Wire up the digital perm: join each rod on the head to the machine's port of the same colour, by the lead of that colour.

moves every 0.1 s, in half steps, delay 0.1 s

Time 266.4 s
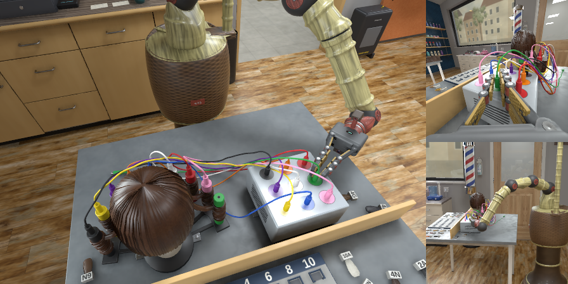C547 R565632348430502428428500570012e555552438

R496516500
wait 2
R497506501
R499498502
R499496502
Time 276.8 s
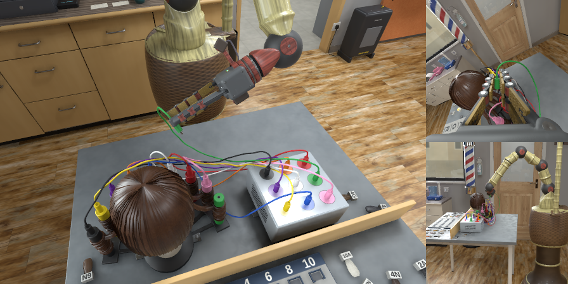C547 R477591355415537462478540589012e501486442

R594540435513428559500
R573564433507440551500
R550578436503454540500
R523580449500470526500
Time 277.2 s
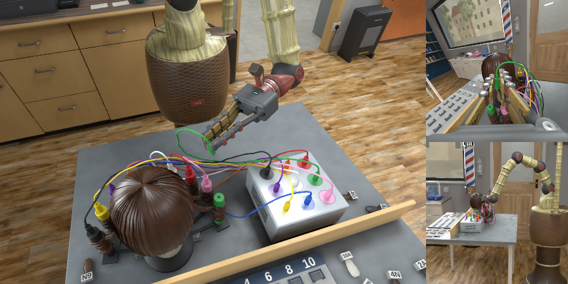C547 R497599342434512426427511567012e512499436

R505570461501482513500
R496552472
R492538482
R495522491
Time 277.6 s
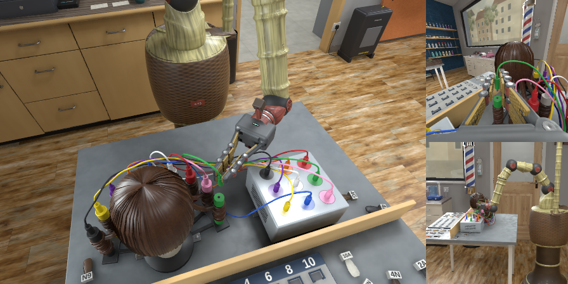C547 R500614333444504417417500556012e515514426

R495510496
hold
hold
hold
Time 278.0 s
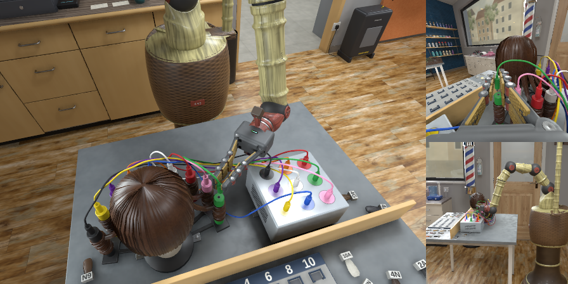C547 R500617331444505417417500556012e515517424

hold
hold
R495498502
R493498501
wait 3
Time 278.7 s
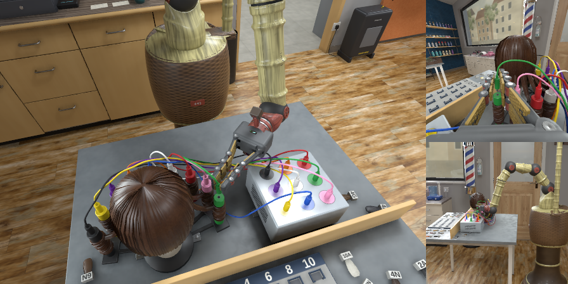C547 R499618331444505417417500556012e515517424

R499502502496500505500
R499508502493500508500
R497514503491500507500
R497514501491498507500
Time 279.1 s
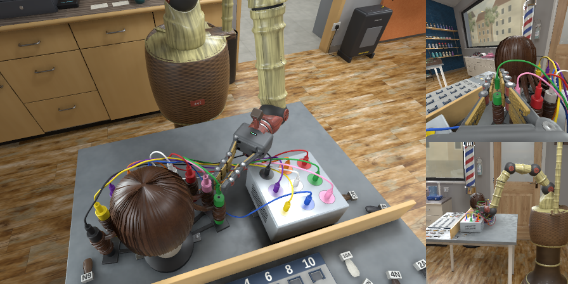C547 R499619331444501417417499556012e516520423

R497516503
R497516503
R497516501
R497520501
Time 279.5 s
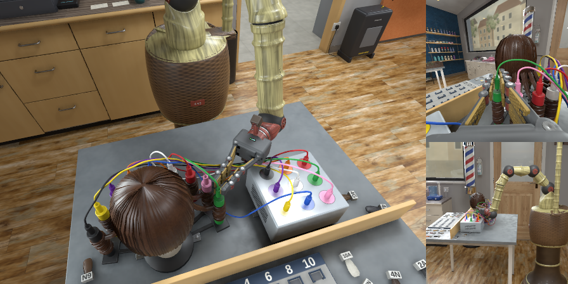C547 R499622331445496417417499555012e517526421

R496522500
R496524500
hold
hold
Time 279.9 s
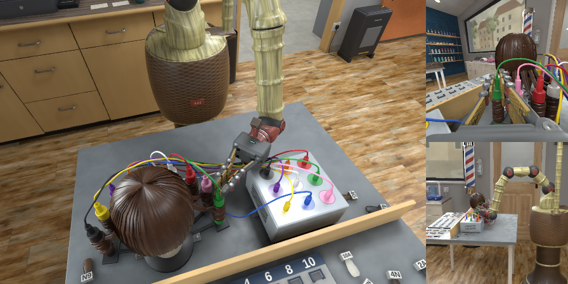C547 R499624331445494417417499555012e518529420

hold
R497508501
R497498501
R497496503
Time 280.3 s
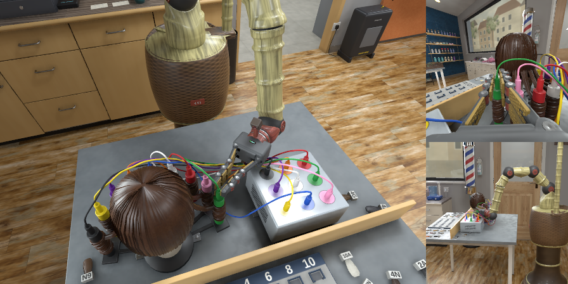C547 R499624331445494417417499555012e518529420

hold
R498494504
hold
hold
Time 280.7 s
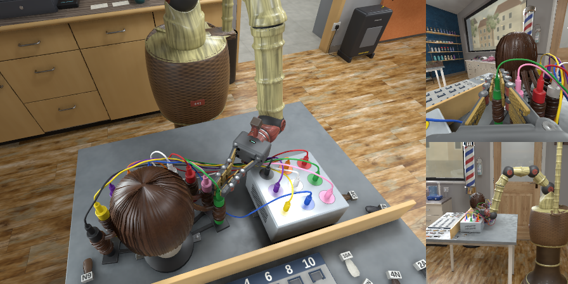C547 R499624331445496417417498555012e517528420

R498496504500502500510
hold
hold
hold
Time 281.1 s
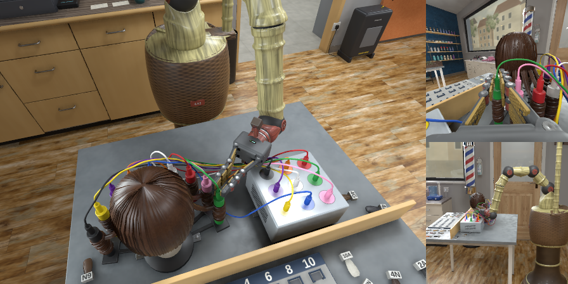C547 R499624331444496417417498556012e517528420

hold
R497496501
hold
hold
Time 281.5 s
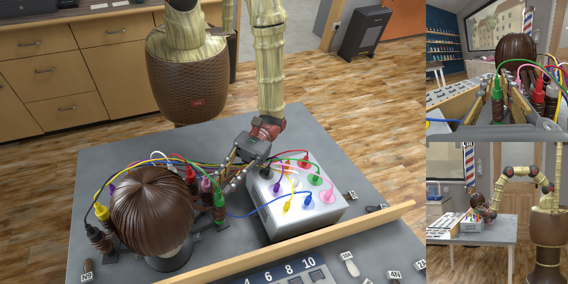C547 R499623331444496417417498556022e518527420

R500496506
R507494516
R510492528501500498500
R510492539504502495500
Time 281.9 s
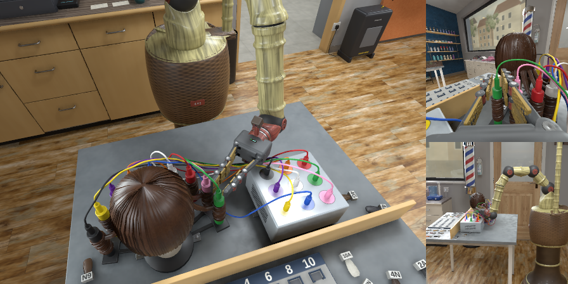C547 R500623332444496417417498556022e518527421

R502492544507506492500
R486494544508508490500
R476496538506508492500
R466498531
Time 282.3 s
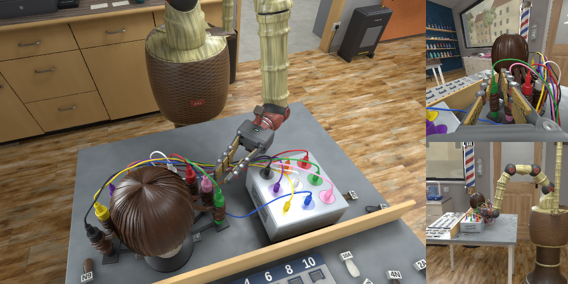C547 R501622341442502419419500558022e520521426

R466500519
R472498506
R478500495
R481500488
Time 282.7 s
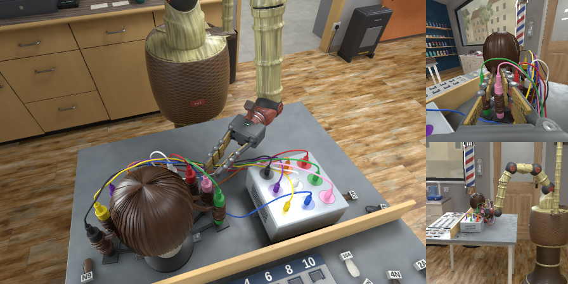C547 R495623345440504420420500560022e518519427

R485500485
R488498487
R492498493
hold
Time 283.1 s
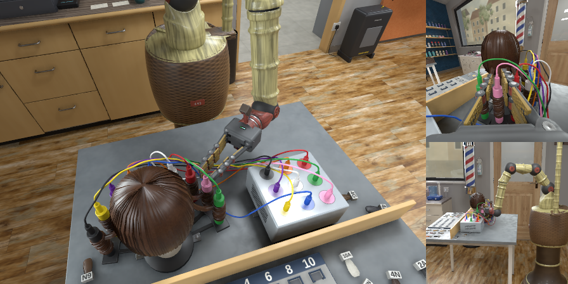C547 R492623342440504420420500560022e516520425

hold
R497496501500500500478
hold
hold
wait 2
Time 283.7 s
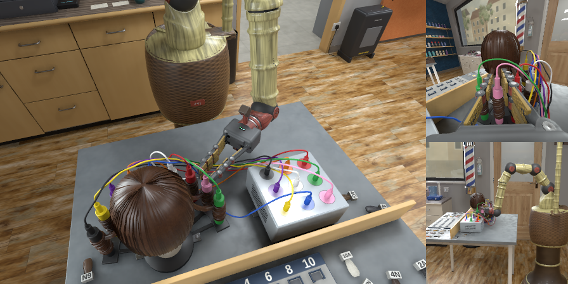C547 R492623341440504420420500560022e515520424

hold
hold
hold
hold
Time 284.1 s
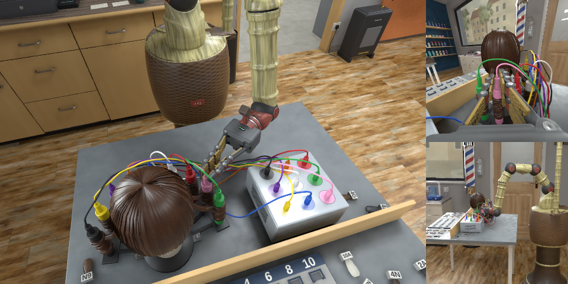C547 R492623341440504420420500560012e515520424

hold
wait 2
R497502501
R497508501
R497514501
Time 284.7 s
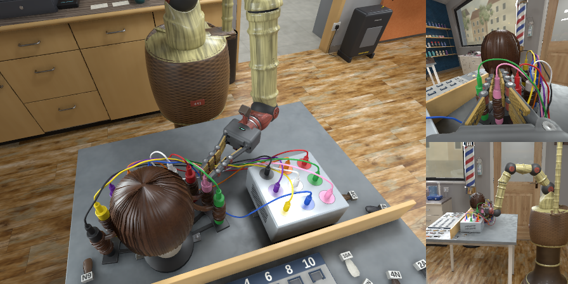C547 R492623341440504420420500560012e515520424

R497518501
R497518501
hold
hold
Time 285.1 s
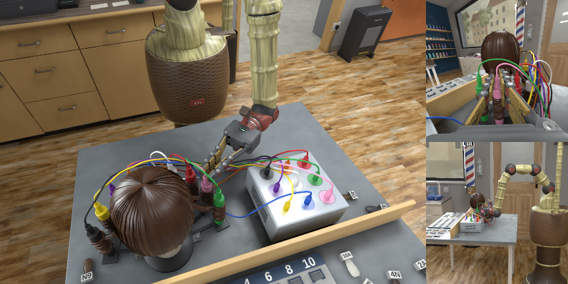C547 R492623341440501420420500560012e516522423

R497508501
R497498503
R497496503
R497496503
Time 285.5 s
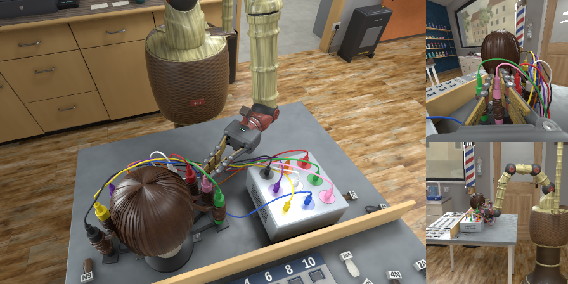C547 R492623341440503420420500560012e516521424

hold
hold
R498496504500500500510
hold
hold
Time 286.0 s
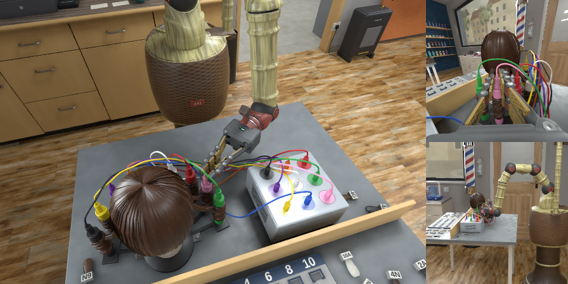C547 R492623341440504420420500560012e515520424

hold
hold
hold
hold
R497496501
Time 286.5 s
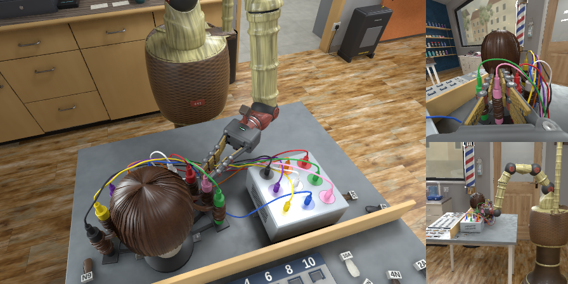C547 R492623342440504420420500560019e515520424

R498496504
R504494510
R512488522
R522478535
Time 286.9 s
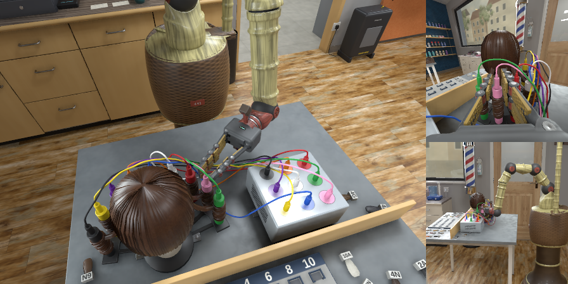C547 R492623342440504420420500560022e516520425

R526462541
R528444544501500498500
R522430546501500498540
R514424551500500500540
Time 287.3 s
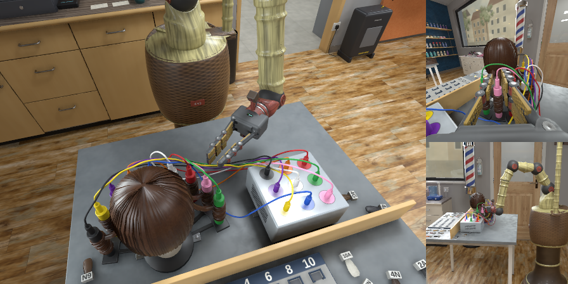C547 R498616350440504420420500560022e519513432

R503424557500502500540
R496428563500502500540
R491432565500500500540
R486436566500500500540
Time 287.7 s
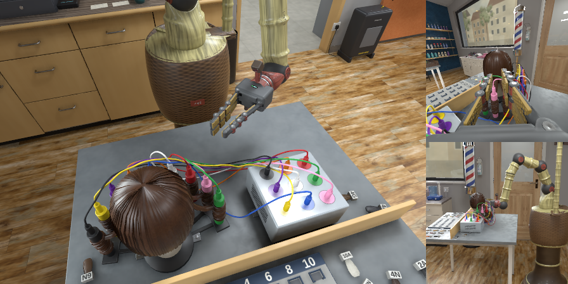C547 R500601362441505420420500560026e517498444

R488444556498502499540
R490460539497502501538
R495476522499502502500
hold
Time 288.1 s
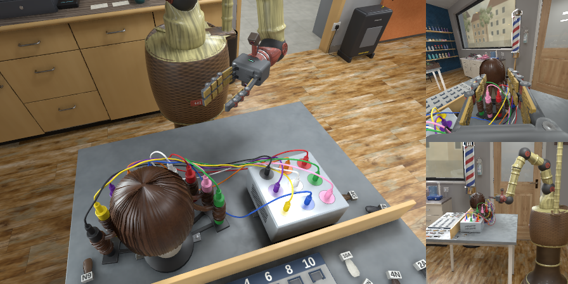C547 R499590373441504419419500559059e513488455

hold
hold
hold
R497496503
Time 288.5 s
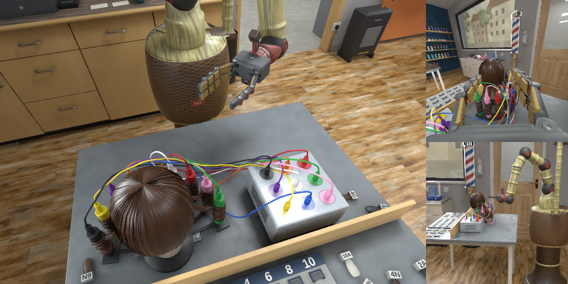C547 R498589374440504420420500560079e513488456

hold
hold
hold
hold
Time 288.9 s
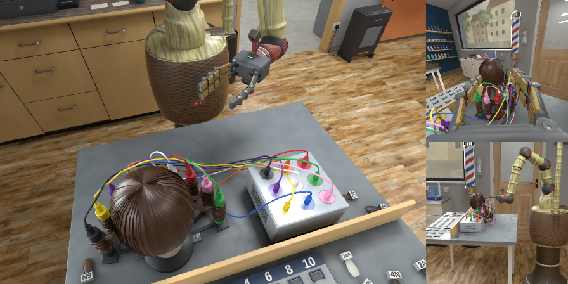C547 R498589374440504420420500560079e513488456

hold
hold
hold
hold
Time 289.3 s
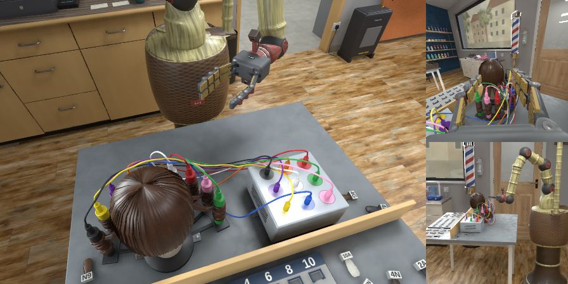C547 R498589374440504420420500560079e513488456

done
